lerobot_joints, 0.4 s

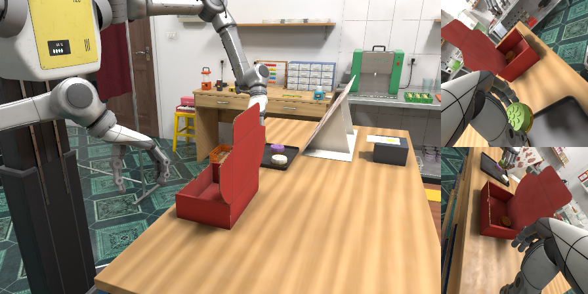R joints 18 57 -46 135 34 -61 12, 486 -197 1018, 14 -10 -98, 58 82 0, 71, tips 11 7 134, 25 95 136, 6 94 135, -11 95 131. L joints 73 71 -127 89 11 24 37, 581 374 960, 18 4 -98, -16 99 1, 50, tips 13 -19 133, 25 -84 135, 7 -86 135, -12 -80 131. Torso joints 913. Base. Camera 944 -759 1366, -39 85 -35, 91 41 -1
{"right_j1.pos": 18.1, "right_j2.pos": 56.9, "right_j3.pos": -46.5, "right_j4.pos": 134.7, "right_j5.pos": 33.6, "right_j6.pos": -60.7, "right_j7.pos": 11.9, "right_grip.pos": 69, "right_thumb_x.pos": 11.4, "right_thumb_y.pos": 7.0, "right_thumb_z.pos": 134.1, "right_index_x.pos": 24.7, "right_index_y.pos": 94.7, "right_index_z.pos": 135.6, "right_middle_x.pos": 6.2, "right_middle_y.pos": 94.4, "right_middle_z.pos": 135.3, "right_ring_x.pos": -11.5, "right_ring_y.pos": 94.8, "right_ring_z.pos": 131.3, "left_j1.pos": 73.5, "left_j2.pos": 70.8, "left_j3.pos": -127.5, "left_j4.pos": 88.8, "left_j5.pos": 10.7, "left_j6.pos": 24.3, "left_j7.pos": 36.8, "left_grip.pos": 48, "left_thumb_x.pos": 13.4, "left_thumb_y.pos": -18.7, "left_thumb_z.pos": 133.5, "left_index_x.pos": 24.7, "left_index_y.pos": -84.2, "left_index_z.pos": 134.9, "left_middle_x.pos": 6.7, "left_middle_y.pos": -86.0, "left_middle_z.pos": 135.0, "left_ring_x.pos": -11.6, "left_ring_y.pos": -80.4, "left_ring_z.pos": 131.3, "t1.pos": 913.1, "forward.pos": 0.0, "left.pos": 0.0, "turn_left.pos": 0.0}

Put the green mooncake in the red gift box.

{"right_j1.pos": 18.1, "right_j2.pos": 56.9, "right_j3.pos": -46.4, "right_j4.pos": 134.7, "right_j5.pos": 33.6, "right_j6.pos": -60.7, "right_j7.pos": 11.9, "right_grip.pos": 69, "right_thumb_x.pos": 11.3, "right_thumb_y.pos": 7.6, "right_thumb_z.pos": 134.0, "right_index_x.pos": 24.7, "right_index_y.pos": 94.7, "right_index_z.pos": 135.6, "right_middle_x.pos": 6.3, "right_middle_y.pos": 94.3, "right_middle_z.pos": 135.3, "right_ring_x.pos": -11.4, "right_ring_y.pos": 94.8, "right_ring_z.pos": 131.3, "left_j1.pos": 77.9, "left_j2.pos": 65.2, "left_j3.pos": -127.5, "left_j4.pos": 94.8, "left_j5.pos": 9.2, "left_j6.pos": 17.0, "left_j7.pos": 42.2, "left_grip.pos": 34, "left_thumb_x.pos": 12.4, "left_thumb_y.pos": -31.7, "left_thumb_z.pos": 131.5, "left_index_x.pos": 24.0, "left_index_y.pos": -76.5, "left_index_z.pos": 133.9, "left_middle_x.pos": 6.6, "left_middle_y.pos": -80.6, "left_middle_z.pos": 134.0, "left_ring_x.pos": -11.6, "left_ring_y.pos": -80.2, "left_ring_z.pos": 131.3, "t1.pos": 913.1, "forward.pos": 0.0, "left.pos": 0.1, "turn_left.pos": 0.0}
